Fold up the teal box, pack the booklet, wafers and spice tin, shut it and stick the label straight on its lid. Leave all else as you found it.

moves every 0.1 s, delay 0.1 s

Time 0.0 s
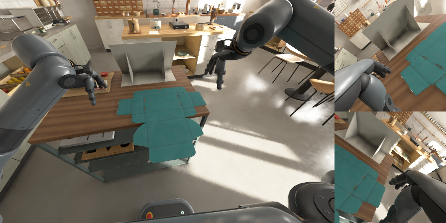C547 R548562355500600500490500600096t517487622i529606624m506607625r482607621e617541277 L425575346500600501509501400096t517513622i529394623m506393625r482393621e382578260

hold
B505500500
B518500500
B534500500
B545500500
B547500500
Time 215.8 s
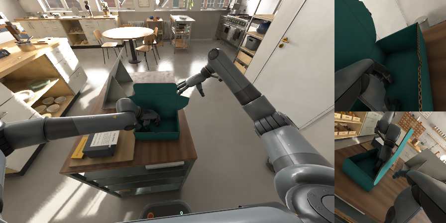C547 R532602376495600501401495490096t520470614i531624612m506653601r478644597e588578303 L479634346500600500420500440039t517481623i526428624m506424624r485423621e390562280

hold
Ri501508494
Ri501512491
Ri501512491
Ri501509492
Ri501506494
Ri501505495
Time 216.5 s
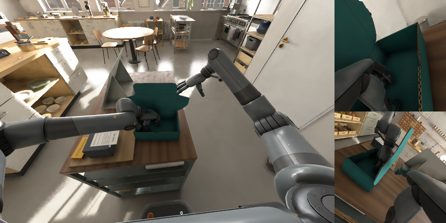C547 R532602376495600501401495490096t520470614i533638601m506653601r478644597e588578303 L479634346500600500420500440039t517481623i526428624m506424624r485423621e390562280

hold
hold
Ri500501499
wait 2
R509501500499503499500
R520501496499507499500
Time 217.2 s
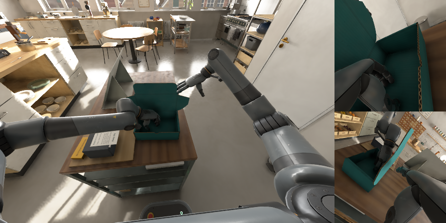C547 R533602376496600500400496491096t520470614i533643596m506653601r478644597e589578302 L479634346500600500420500440039t517481623i526428624m506424624r485423621e390562280

R534501492499512499500
R543500489499516499500
R547500487499517499500
R545500486499517499500
R536500481499515498500
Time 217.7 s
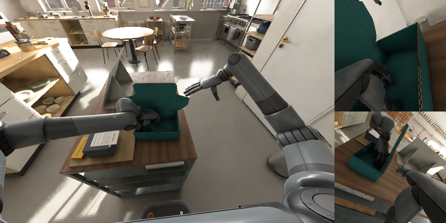C547 R557601368498600501402498522096t520470614i533643596m506653601r478644597e605580287 L479634346500600500420500440039t517481623i526428624m506424624r485423621e390562280

R525501474499513498500
R510502464499510499500
R497503456499508500500
R490503451499507500500
R487502452499506500500
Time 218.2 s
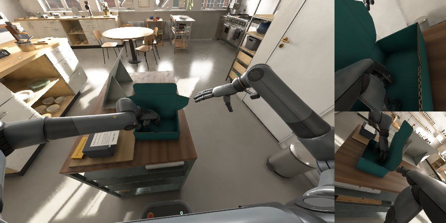C547 R559601347499600501407499537096t520470614i533643596m506653601r478644597e618581264 L479634346500600500420500440039t517481623i526428624m506424624r485423621e390562280

R482502460499504500500
R475503471499503500500e505499481
R466502485e501498500
R459502496 L498516499
R455501501
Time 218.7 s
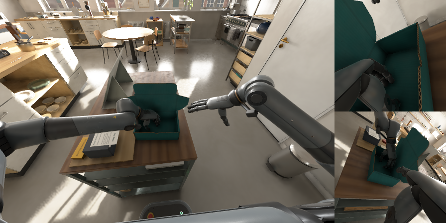C547 R545602333499600501409499542096t520470614i533643596m506653601r478644597e620580259 L479634346500600501420500440039t517481623i526428624m506424624r485423621e390562281

R454501503
R455501503
R458501505
R468500512
R481499520
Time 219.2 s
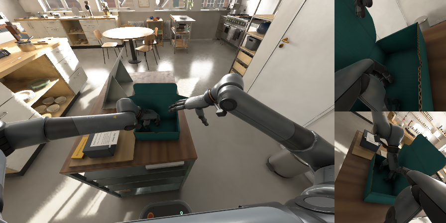C547 R523602334500600500409500542096t520470614i533643596m506653601r478644597e613582275 L479634346500600500420500440039t517481623i526428624m506424624r485423621e390562281

R492498527
R497499531
R499502532
R500505532r500501499
R500508531500501500500r500502498
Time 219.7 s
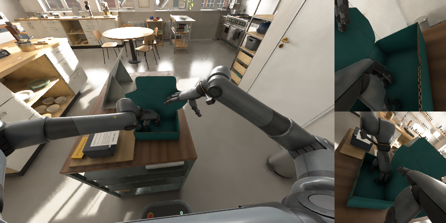C547 R520601349499600500409499542096t520470614i533643596m506653601r478644597e606583284 L479634346500600501420500440039t517481623i526428624m506424624r485423621e390562281

R500509527r500502498
R500507514r500502497
R500504500r500502498
R500501483
R500499471r500500501
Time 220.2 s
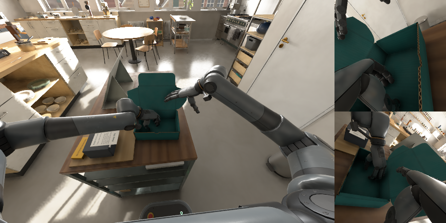C547 R520603351499600501409499542096t520470614i533643596m506653601r478647594e605583285 L479634346500600500420500440039t517481623i526428624m506424624r485423621e390562281

R501498466
R503498467r500501498
R513501475r500501499
R526505485r500499501
R539508495r500497503
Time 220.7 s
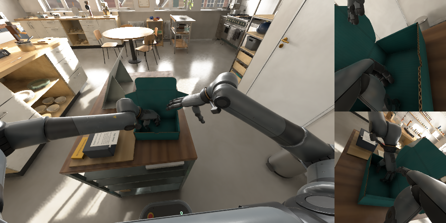C547 R526603336499600501410499543096t520470614i533643596m506653601r478646595e615582272 L479634346500600500420500440039t517481623i526428624m506424624r485423621e390562281

R547511501r500498502
R550512504
R548512505
R539510505
R526507504
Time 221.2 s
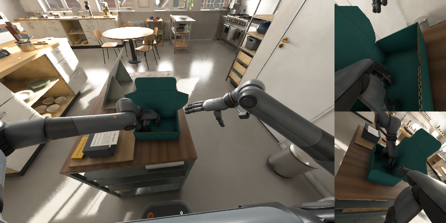C547 R550608336499600501409498542096t520470614i533643596m506653601r478645597e622578256 L479634346500600500420500440039t517481623i526428624m506424624r485423621e390562281

R513504503
R504502503
hold
hold
hold
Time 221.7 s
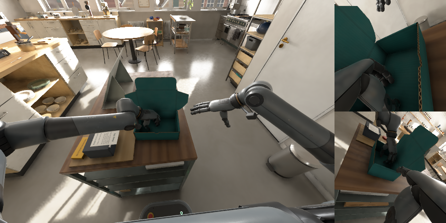C547 R554608336499600500409499542096t520470614i533643596m506653601r478645597e622578254 L479634346500600500420500440039t517481623i526428624m506424624r485423621e390562281

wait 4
R499501506498502502500t497523510i496466525m500454523r504457524
R497500508497504504500t497528510i494445528m500443523r505451524
R495500512496507507500t498525508i495450522r504460516
R494499515494510509500t500515502i497471506m500481502r502482503
R494499516493511511500t500509501i499491501m500490501r501488501
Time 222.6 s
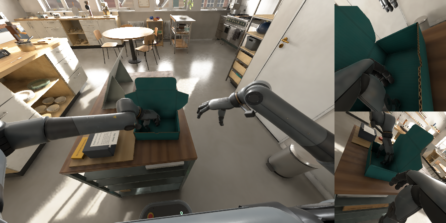C547 R552608339492600496413495549082t517496624i528590625m506598624r483597621e621580257 L479634346500600500420500440039t517481623i526428624m506424624r485423621e390562281

R494499517493512511500i500496500m500488500r501488500
R494499517493512511500t500506499i500497500m500488500r500495500
R494499516492512511500t500508499i500498500m500495500r500495500
R494500516492512512500t500499500i500498500
R494500516493512512500t500510500i499492500m500495500
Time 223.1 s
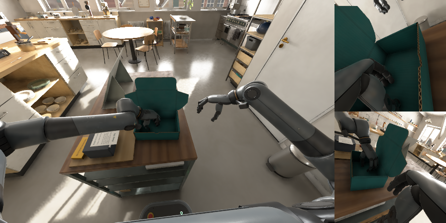C547 R548606347467593486430486570060t517508624i527583625m506585625r484584621e618585259 L479634346500600500420500440039t517481623i526428624m506424624r485423621e390562281

R494501516493512511500t500503500i500499500m500498500
R495501516493512511500t500509499i500496499m500497499
R495501516493512511500t500499500i500504500m500501500
R495501515493512511500t500498500
R494502514493512511500
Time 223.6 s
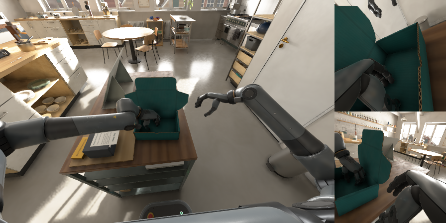C547 R545605353447583484448483584052t517513624i527580625m506582624r484583621e615590260 L479634346500600500420500440039t517481623i526428624m506424624r485423621e390562281

R494503514493512511500
R495503514493512511500
R495502514493512511500
R494503514493512511500
R495503513492512511500
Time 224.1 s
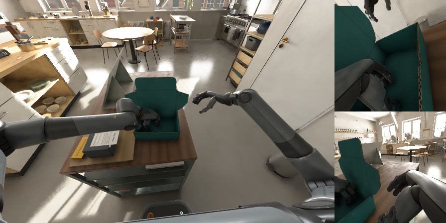C547 R541605360428568488471487595055t517511624i527582625m506583625r484583621e612595260 L479634346500600500420500440039t517481623i526428624m506424624r485423621e390562281

R495504513492512512500
R494504513493512511500
R494504515493512510500
R494503518494511509500
R495504527496507507500
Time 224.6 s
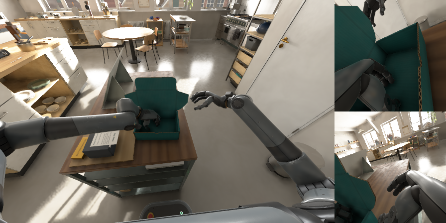C547 R538606367414551497495497600055t517511624i527582625m506583625r484583621e608600260 L479634346500600500420500440039t517481623i526428624m506424624r485423621e390562281

R496504534498504504500
R497503532
R498502524
R499502513
R500502506
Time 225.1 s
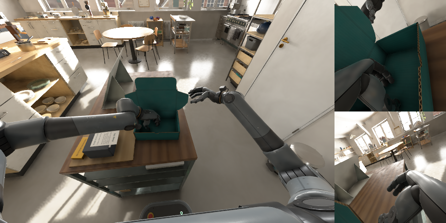C547 R536606380411546500500499600055t517511624i527582625m506583625r484583621e603601270 L479634346500600500420500440039t517481623i526428624m506424624r485423621e390562280

hold
hold
R492502502499500500500
R483502501
R474502500499500500500
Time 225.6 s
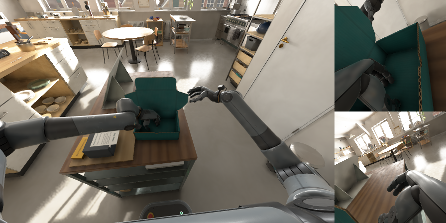C547 R533606380411546500500499600055t517511624i527582625m506583625r484583621e602601271 L479634346500600500420500440039t517481623i526428624m506424624r485423621e390562281

R471502498499500499500
R478502492
R488502486
R495502482
R498502481t500499500
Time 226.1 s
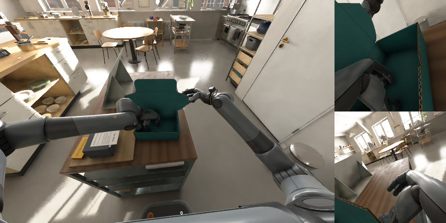C547 R524606373412547500500500600055t517512624i527582625m506583625r484583621e601604268 L479634346500600500420500440039t517481623i526428624m506424624r485423621e390562281

R497503480
R495503481
R490503483t500496500
R486502486
R481501489t501492500
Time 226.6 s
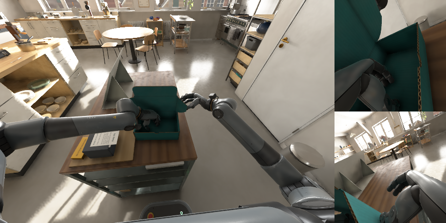C547 R520607363412547500500500600051t516515624i527582625m506583625r484583621e602606260 L479634346500600501420500440039t517481623i526427624m506424624r485424621e389562280

R478500493
R477500498t502491500
R477501502
R481501504
R486501505499500500500
